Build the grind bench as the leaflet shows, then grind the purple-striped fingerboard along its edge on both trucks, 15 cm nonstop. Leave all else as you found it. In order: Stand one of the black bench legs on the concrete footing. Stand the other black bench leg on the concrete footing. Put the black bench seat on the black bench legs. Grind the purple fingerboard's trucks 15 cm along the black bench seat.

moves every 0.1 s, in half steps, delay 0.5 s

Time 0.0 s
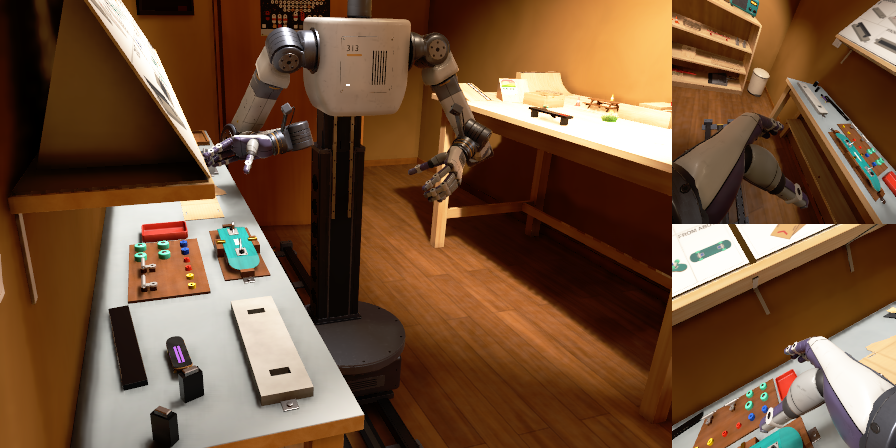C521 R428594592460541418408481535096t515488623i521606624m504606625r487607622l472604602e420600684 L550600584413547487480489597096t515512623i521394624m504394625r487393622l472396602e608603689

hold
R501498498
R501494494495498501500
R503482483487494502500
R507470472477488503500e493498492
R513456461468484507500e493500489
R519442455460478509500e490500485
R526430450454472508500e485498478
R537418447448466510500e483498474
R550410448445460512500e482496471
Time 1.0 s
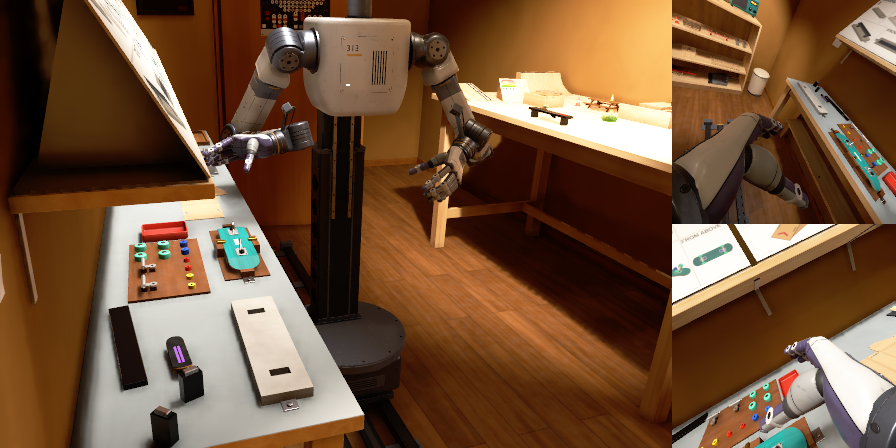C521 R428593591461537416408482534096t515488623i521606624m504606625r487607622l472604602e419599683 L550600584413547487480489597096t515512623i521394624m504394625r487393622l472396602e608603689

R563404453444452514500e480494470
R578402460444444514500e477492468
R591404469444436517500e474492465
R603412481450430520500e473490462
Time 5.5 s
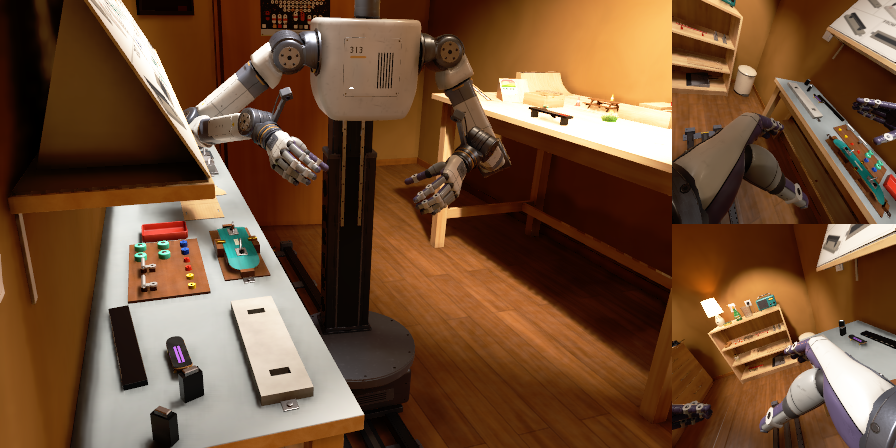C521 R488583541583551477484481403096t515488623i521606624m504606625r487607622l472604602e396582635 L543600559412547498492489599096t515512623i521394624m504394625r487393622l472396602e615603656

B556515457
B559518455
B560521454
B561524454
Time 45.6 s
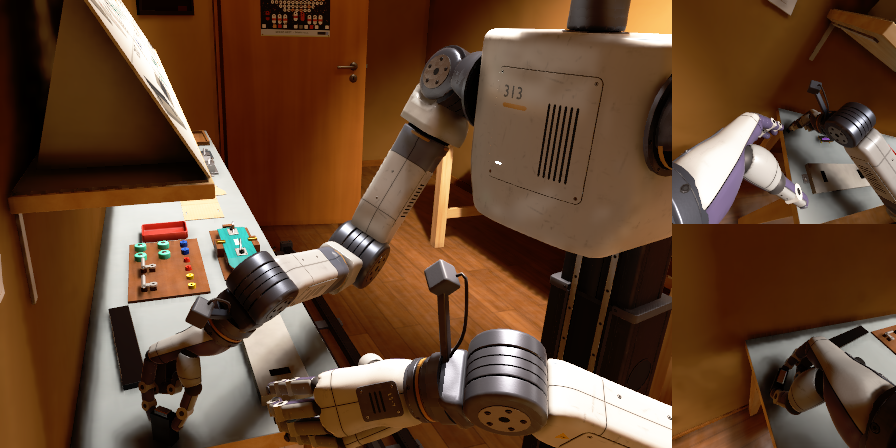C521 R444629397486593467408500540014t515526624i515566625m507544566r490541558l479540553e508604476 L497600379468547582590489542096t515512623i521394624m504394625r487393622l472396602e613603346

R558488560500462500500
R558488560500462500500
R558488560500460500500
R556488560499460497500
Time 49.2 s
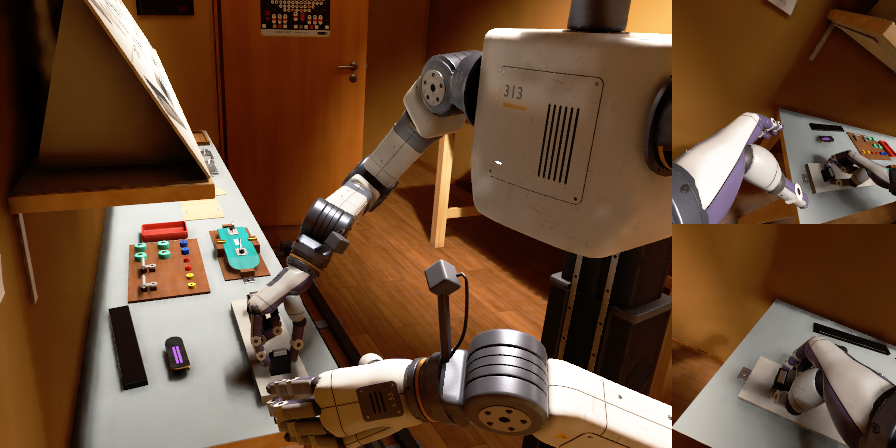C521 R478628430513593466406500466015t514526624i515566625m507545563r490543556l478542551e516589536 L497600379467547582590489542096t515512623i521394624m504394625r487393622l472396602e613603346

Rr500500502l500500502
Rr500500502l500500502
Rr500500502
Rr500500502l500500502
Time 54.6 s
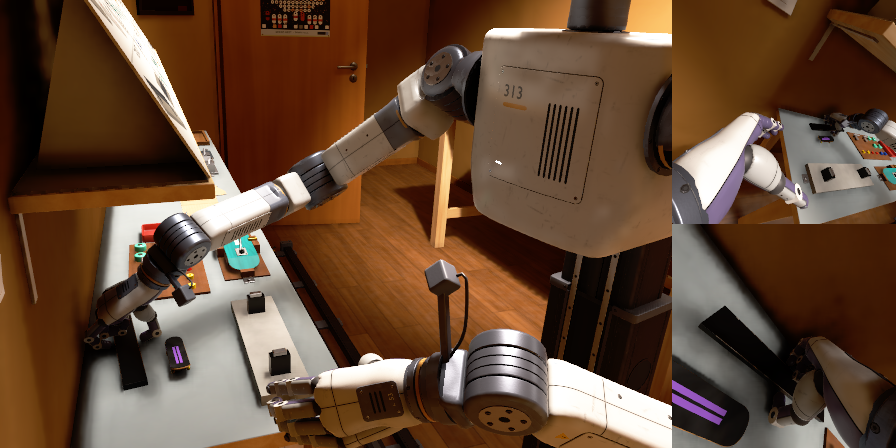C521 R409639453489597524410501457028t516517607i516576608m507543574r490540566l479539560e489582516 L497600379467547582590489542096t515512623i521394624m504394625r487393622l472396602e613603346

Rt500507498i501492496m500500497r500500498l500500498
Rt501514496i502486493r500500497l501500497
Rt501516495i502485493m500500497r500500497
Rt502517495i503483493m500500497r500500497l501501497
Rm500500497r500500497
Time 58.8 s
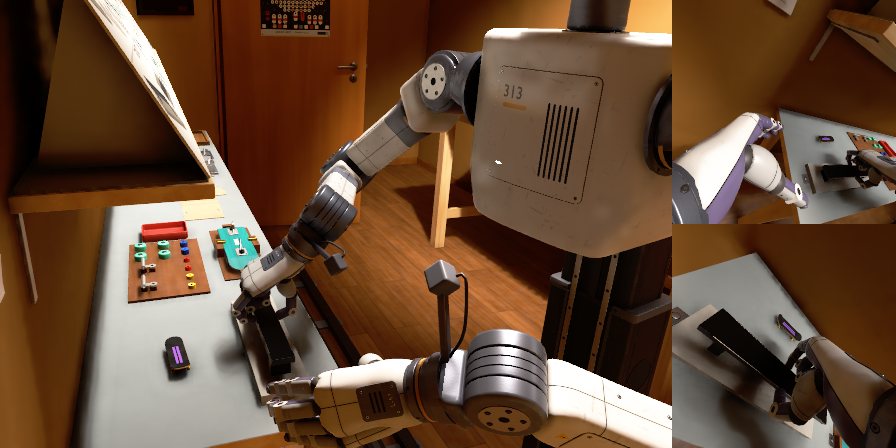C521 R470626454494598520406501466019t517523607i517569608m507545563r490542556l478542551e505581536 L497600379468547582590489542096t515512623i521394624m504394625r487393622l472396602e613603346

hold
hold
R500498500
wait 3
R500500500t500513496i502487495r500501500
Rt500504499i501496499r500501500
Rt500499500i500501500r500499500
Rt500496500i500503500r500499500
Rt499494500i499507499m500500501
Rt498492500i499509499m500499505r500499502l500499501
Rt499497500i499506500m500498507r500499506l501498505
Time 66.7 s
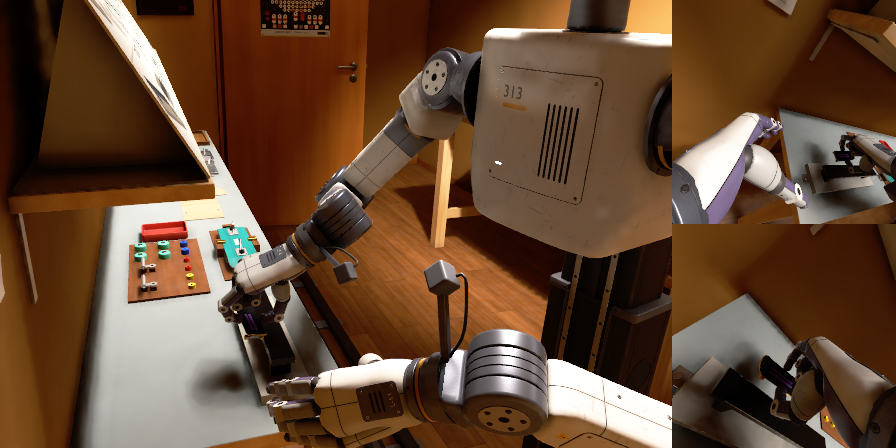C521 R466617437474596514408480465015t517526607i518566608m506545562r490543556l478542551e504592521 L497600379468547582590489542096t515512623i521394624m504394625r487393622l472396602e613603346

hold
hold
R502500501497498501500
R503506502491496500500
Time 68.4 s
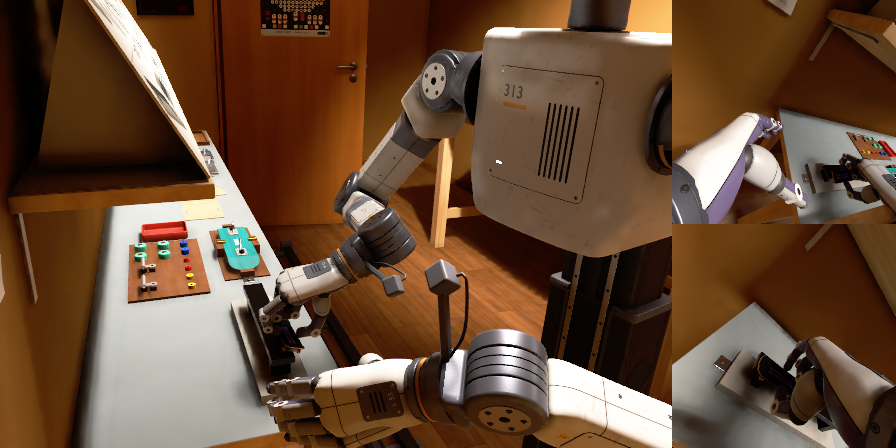C521 R480622435467594503410470468014t517526607i518566608m506545562r490543556l478542551e512594525 L497600379467547582590489542096t515512623i521394624m504394625r487393622l472396602e613603346

R500500500
hold
R500504500500502500500
R499508502500504500500
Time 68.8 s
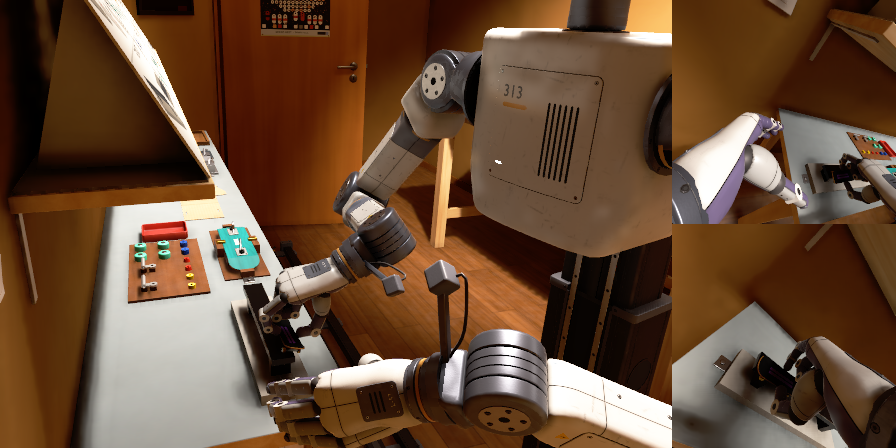C521 R480622435467594504410470468014t517526607i518566609m506545562r490543556l478542551e512595525 L497600379468547582590489542096t515512623i521394624m504394625r487393622l472396602e613603347

R494508515
R488506533500502500500
R483506546
R479504548
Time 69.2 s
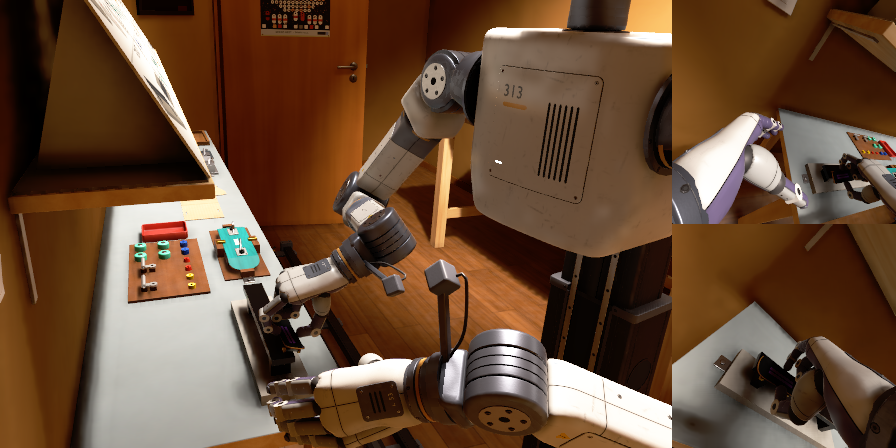C521 R480622435467594504410470468014t517526607i518566609m506545562r490543556l478542551e512595525 L497600379468547582590489542096t515512623i521394624m504394625r487393622l472396602e613603346

R481504549
R481504549
R481504549
R479504548e488442546
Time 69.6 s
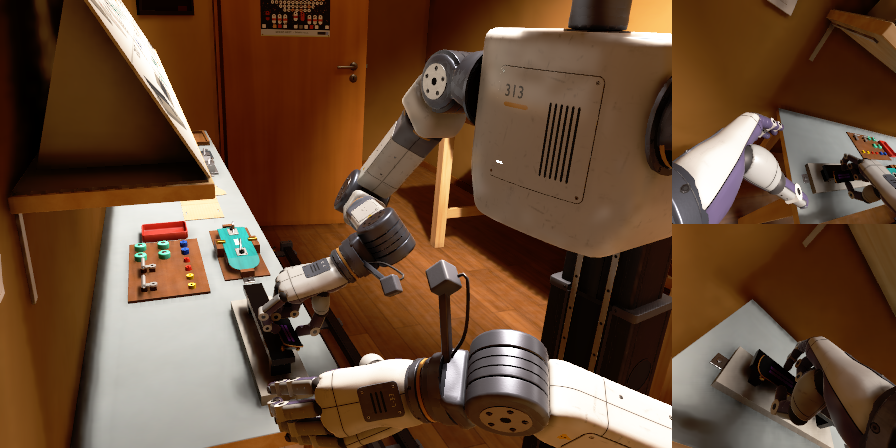C521 R480622438467594504410470469014t517526607i518566609m506545562r490543556l478542551e512593527 L497600379467547582590489542096t515512623i521394624m504394625r487393622l472396602e613603346

R479504548e485438542
R481504549
R481504549
R481504549
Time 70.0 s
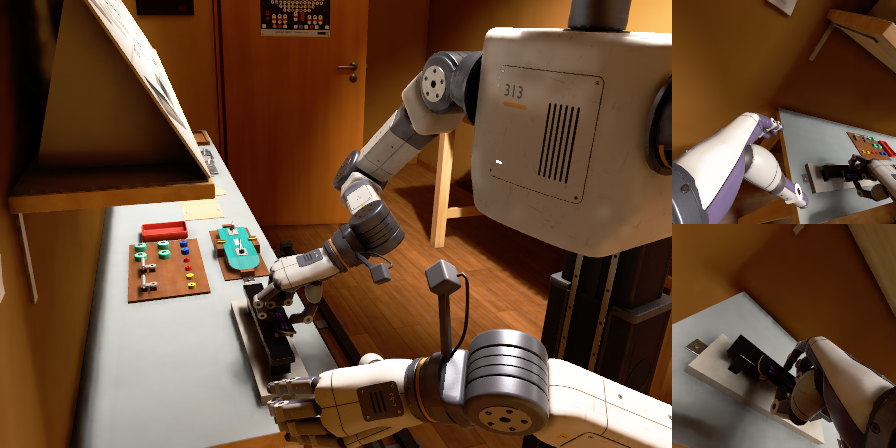C521 R476622447467594504410470469014t517526607i518566609m506545562r490543556l478542551e511585537 L497600379467547582590489542096t515512623i521394624m504394625r487393622l472396602e613603347

R479504548
R481504549
R481504549
R481504549
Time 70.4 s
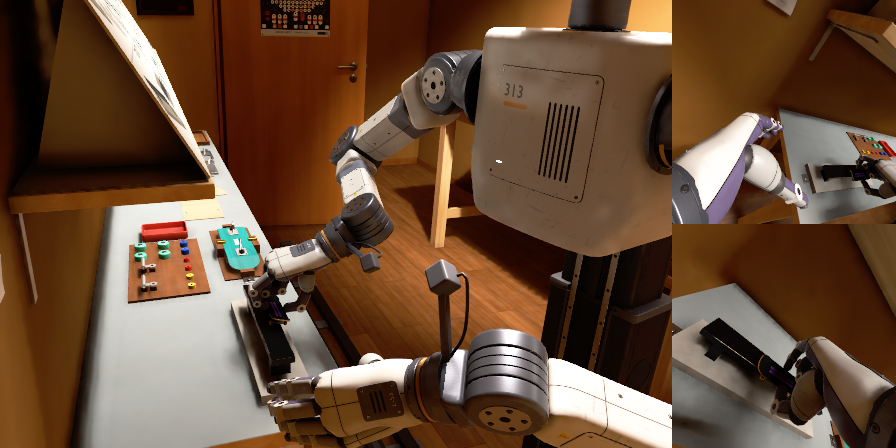C521 R473622456467594504410470469014t517526607i518566609m506545562r490543556l478542551e509573546 L497600379467547582590489542096t515512623i521394624m504394625r487393622l472396602e613602347

R482504543
R484504537
R491504525
hold
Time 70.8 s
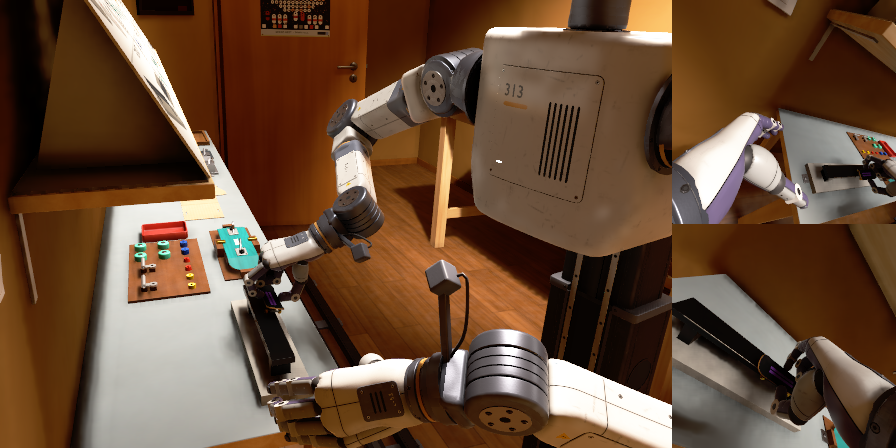C521 R470622466467594504410470469014t517526607i518566609m506545562r490543556l478542551e507560552 L497600379467547582590489542096t515512623i521394624m504394625r487393622l472396602e614603347

hold
hold
hold
hold
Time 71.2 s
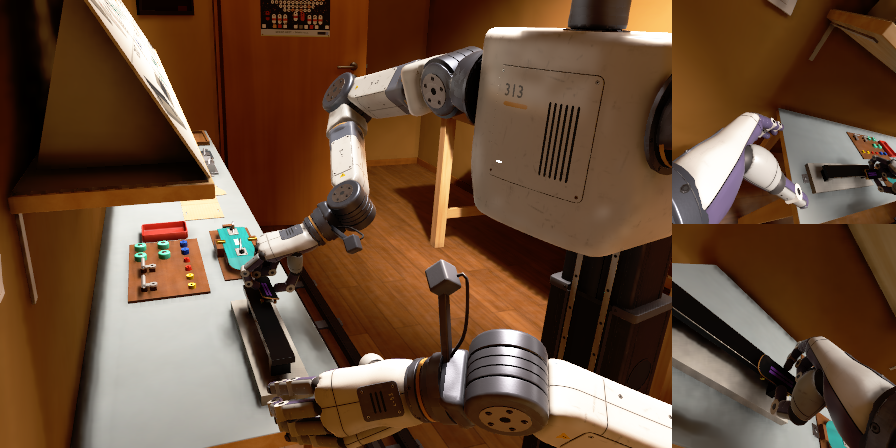C521 R467622474467594504410470469014t517526607i518566609m506545562r490543556l478542551e504547555 L497600379467547582590489542096t515512623i521394624m504394625r487393622l472396602e614603347

hold
hold
hold
hold
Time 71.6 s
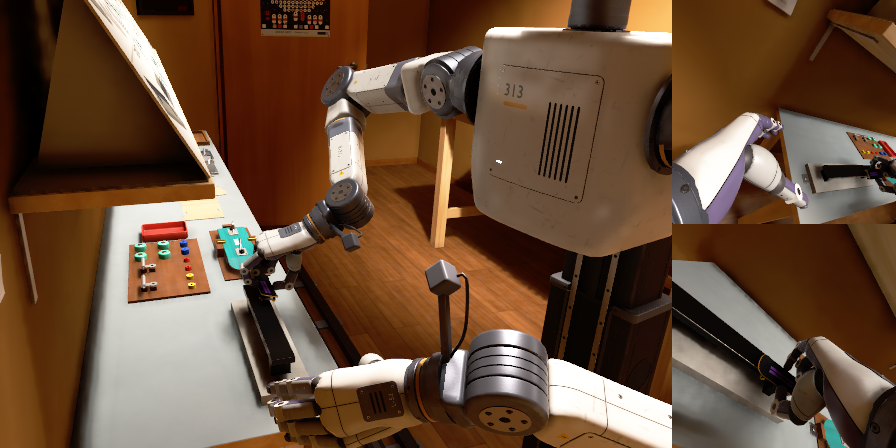C521 R466622475467594504410470469014t517526607i518566609m506545562r490543556l478542551e504545555 L497600379467547582590489542096t515512623i521394624m504394625r487393622l472396602e613603347

hold
hold
R497478501
R491456495501500498500
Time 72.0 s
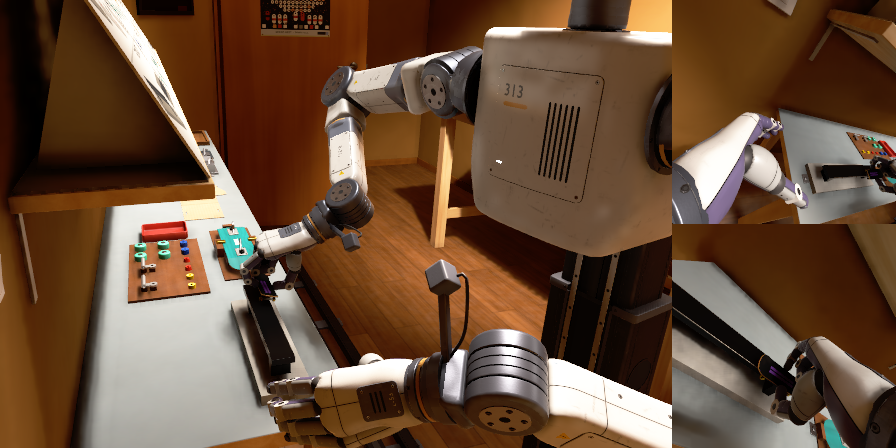C521 R466622475467594504410470469014t517526607i518566609m506545562r490543556l478542551e504545555 L497600379467547582590489542096t515512623i521394624m504394625r487393622l472396602e613602347

R467460470502498492500
R446486441505494487500
R431514424504492484500
R427532419505492482500
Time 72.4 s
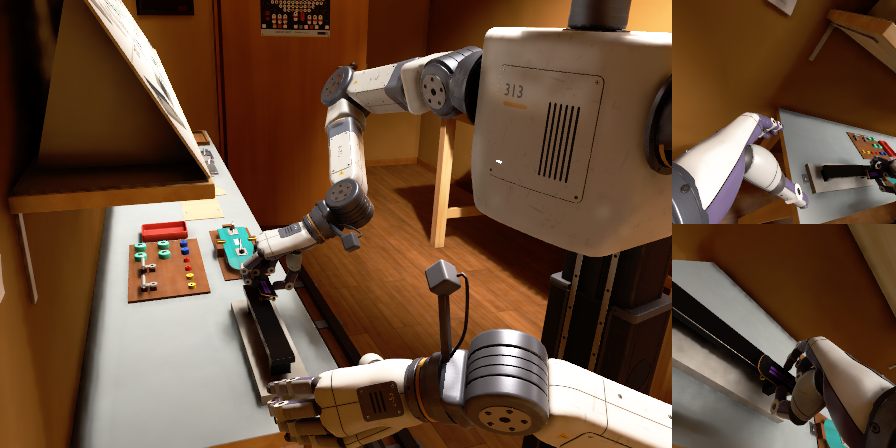C521 R466622475467594504410470469014t517526607i518566609m506545562r490543556l478542551e504545555 L497600379467547582590489542096t515512623i521394624m504394625r487393622l472396602e613602347

R425542418505492482500e474610428
R428542420504492484500
R435538428503492486500
R445534439503494486500
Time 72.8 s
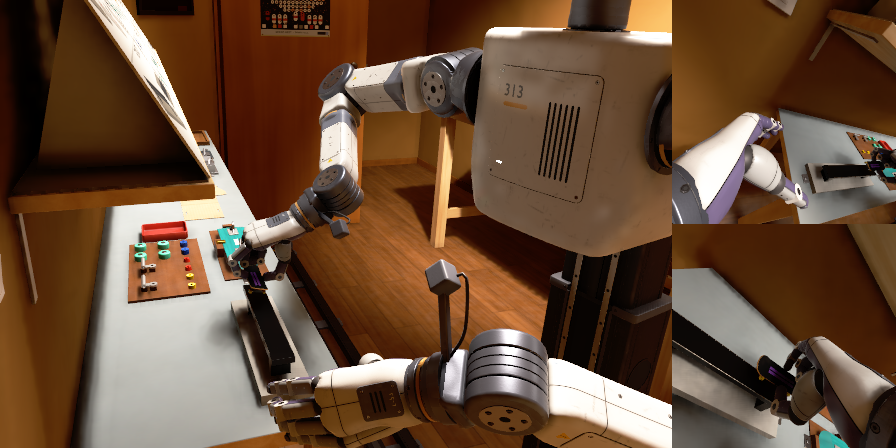C521 R461616470472596505409475468014t517526607i518566609m506545562r490543556l478542551e502546554 L497600379467547582590489542096t515512623i521394624m504394625r487393622l472396602e613603347

R459526456503496490500
R472524468501496494500
R480524479500498496500
R484526484
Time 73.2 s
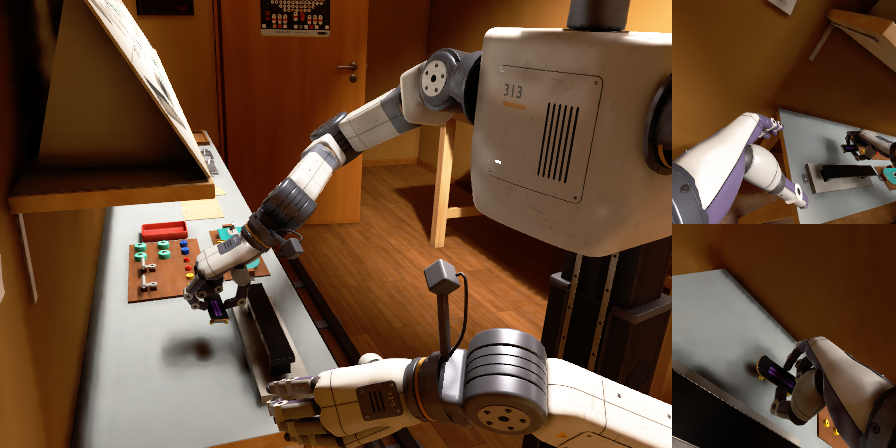C521 R448623456482598507408486463014t517526607i518566609m506545562r490543556l478542551e498569541 L497600379468547582590489542096t515512623i521394624m504394625r487393622l472396602e613603347

R488530489501500498500
R493528492
R498518496
hold
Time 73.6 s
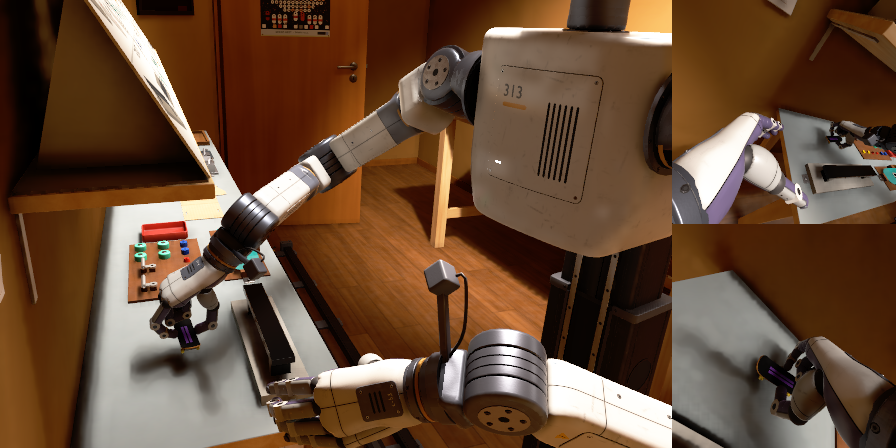C521 R437630444491599509409496459014t517526607i518566609m506545562r490543556l478542551e493577529 L497600379468547582590489542096t515512623i521394624m504394625r487393622l472396602e613603347

hold
hold
hold
hold
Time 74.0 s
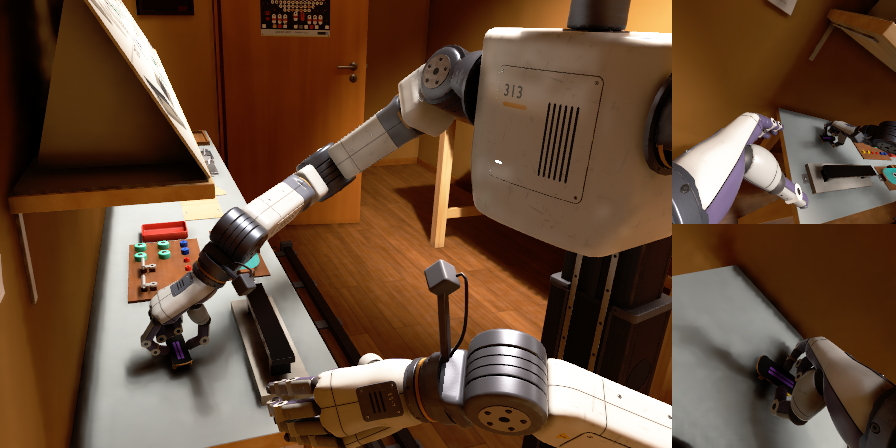C521 R435635442493599510409498458014t517526607i518566609m506545562r490543556l478542551e493580524 L497600379468547582590489542096t515512623i521394624m504394625r487393622l472396602e613603347

Rt500503499i500495498
Rt499500500i500499500
Rt500498500i500502500
Rt500495501i500505500
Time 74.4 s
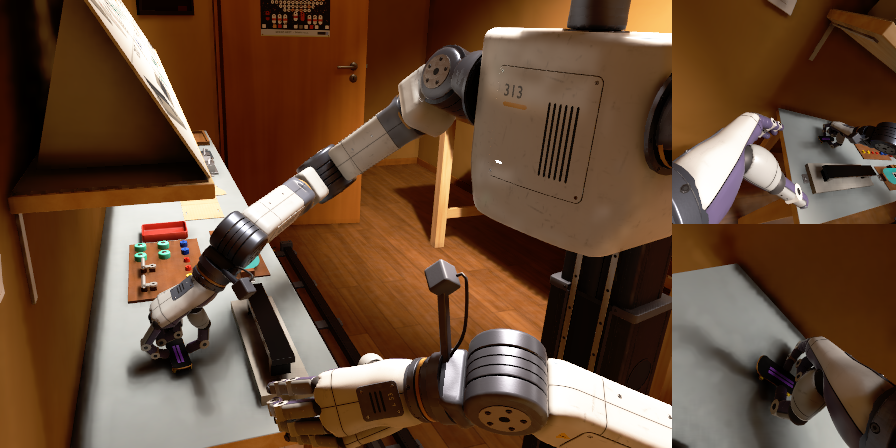C521 R435636442493599509409497458014t517526607i518566609m506545562r490543556l478542551e493581524 L497600379468547582590489542096t515512623i521394624m504394625r487393622l472396602e613603347

Rt499492500i499510500m500499503r500499502l500499501
Ri499508499m500498507r500497503l501498505
Rt500497499i499504499m500498507r500498506l500499504
Rm500500506r500499504l501498504
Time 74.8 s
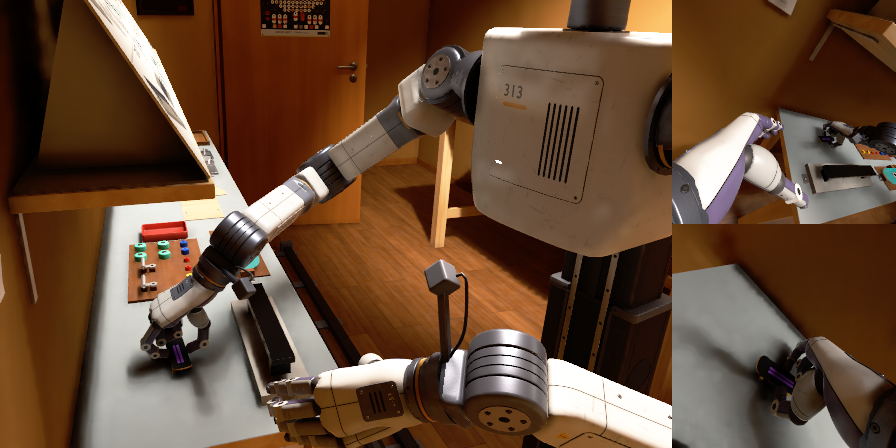C521 R435636442493599509409497458015t517526607i518566609m506545562r490543556l478542551e493581524 L497600379468547582590489542096t515512623i521394624m504394625r487393622l472396602e613603347

Rm500501505l501499504
Rm500501504r500500502l501499504
Rr500500502
Rr500500502
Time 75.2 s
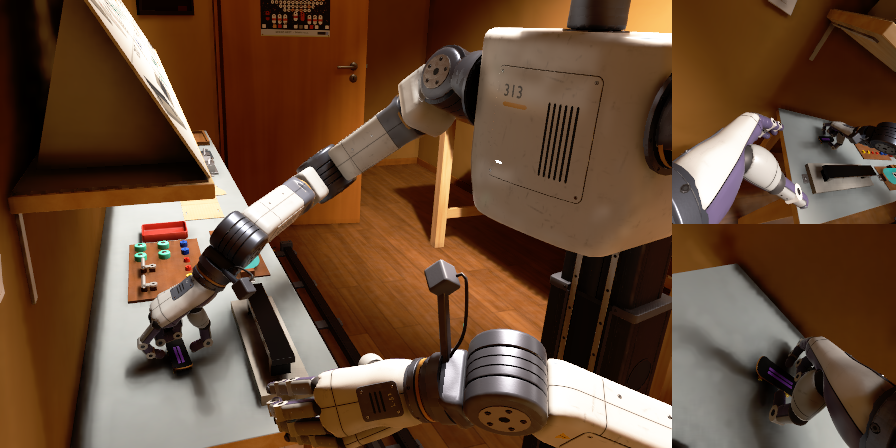C521 R435636442493599509409497458026t516519607i517575608m506544566r490541558l478541552e493581524 L497600379468547582590489542096t515512623i521394624m504394625r487393622l472396602e613603347

R500484500r500500502l500500501
R498458499500498500500r500500502
R503428502r500500502
R515406506
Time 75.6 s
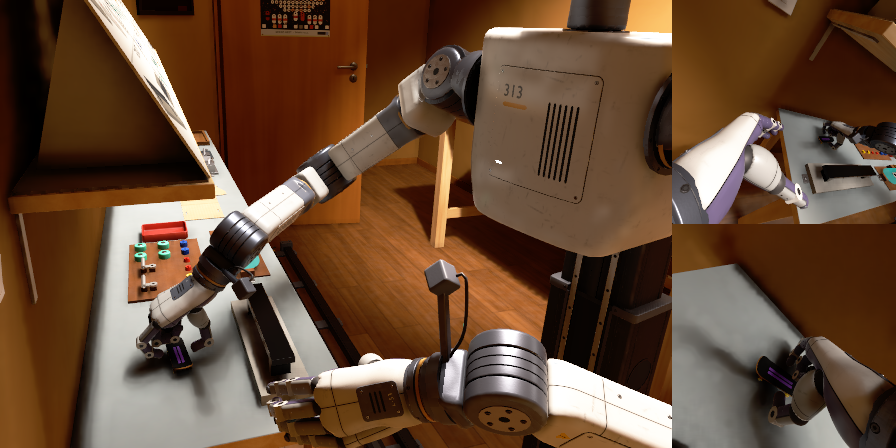C521 R435636442493599509409497458027t517518607i517576608m506544573r490540562l479539558e493581524 L497600379468547582590489542096t515512623i521394624m504394625r487393622l472396602e613603347

R530400512
R547410518e491458532
R551428520
R543450518
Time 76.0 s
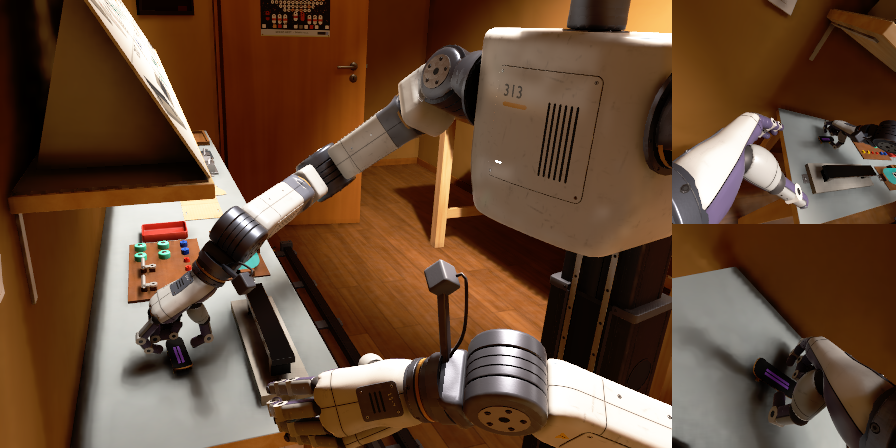C521 R435633442493599509409497458027t517518607i517576608m506544574r490540565l479539559e492579525 L497600379468547582590489542096t515512623i521394624m504394625r487393622l472396602e613603347

R526474510
R511490504
R502498501
hold
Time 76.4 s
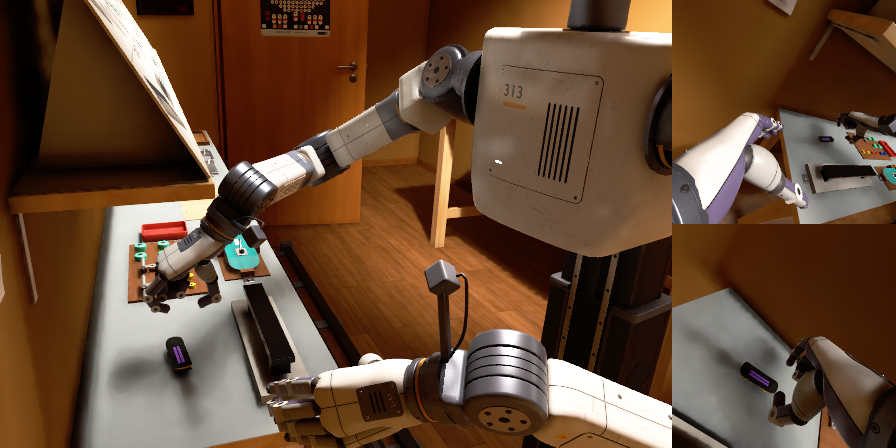C521 R440614444492599509410497457027t517518607i517576608m506544574r490540566l479539560e490572530 L497600379468547582590489542096t515512623i521394624m504394625r487393622l472396602e613603347

hold
hold
hold
hold
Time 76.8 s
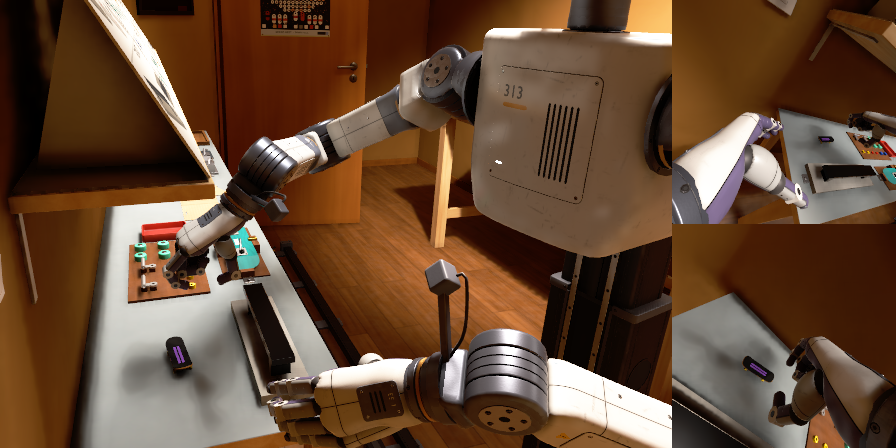C521 R446607446493599509410497457027t517518607i517576608m506544574r490540566l479539560e490568533 L497600379467547582590489542096t515512623i521394624m504394625r487393622l472396602e613603346

hold
hold
hold
hold
